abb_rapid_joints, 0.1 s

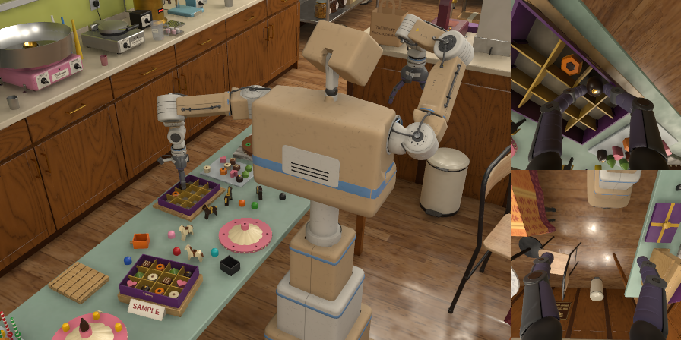R joints 138 7 -113 82 -84 49 67, 385 -139 426, 0 0 -100, 0 100 0, 126, tips 0 -74 146, 0 74 147. L joints 96 120 -130 90 -55 -2 -75, 28 645 41, 0 0 -100, 71 71 0, 23, tips 0 19 146, 0 -21 146. Torso joints 630. Base. Camera -1415 -617 1298, 71 45 -54, 52 -85 -3
T_ROB_R: MoveAbsJ [137.7,7.0,-112.8,81.5,-84.0,48.6,67.3], vmax, fine, tool0;
T_ROB_R: g_MoveTo 126.1;
T_ROB_R: Set_thumb [0.0,-74.4,146.1];
T_ROB_R: Set_index [0.0,73.6,146.7];
T_ROB_L: MoveAbsJ [95.8,120.2,-129.6,89.6,-55.0,-2.5,-75.4], vmax, fine, tool0;
T_ROB_L: g_MoveTo 22.9;
T_ROB_L: Set_thumb [0.0,18.7,145.7];
T_ROB_L: Set_index [0.0,-20.8,146.3];
Set_torso [629.6];
Set_base [0.0,0.0,0.0];

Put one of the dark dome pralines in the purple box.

T_ROB_L: g_MoveTo 8.2;
T_ROB_L: Set_thumb [0.0,17.7,145.8];
T_ROB_L: Set_index [0.0,-19.8,146.3];
Set_base [0.2,0.0,0.0];
